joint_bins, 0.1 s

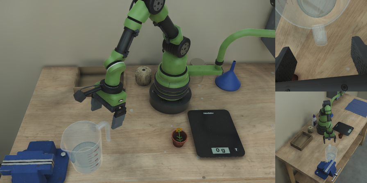R joints 47 30 114 -7 24 -3, 229 -246 165, 17 -20 -96, -75 -66 0, 94. Camera 775 -168 775, -73 3 -68, 3 100 0

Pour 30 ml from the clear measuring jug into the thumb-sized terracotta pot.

128 128 128 128 128 128 255
